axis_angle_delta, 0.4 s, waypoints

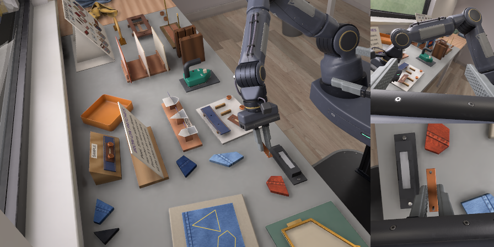R 519 -50 62, 9 40 -91, 98 -22 0, 14. L 345 54 318, 23 -97 -7, -94 -24 24, 110. Camera 1012 494 826, -31 -68 -66, -85 51 -13

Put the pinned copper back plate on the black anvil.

right position: 0.2 1.0 -0.8; rotation: 0.53 -0.80 -0.28 0.3; gripper: 1.2
left position: 0.0 0.0 0.0
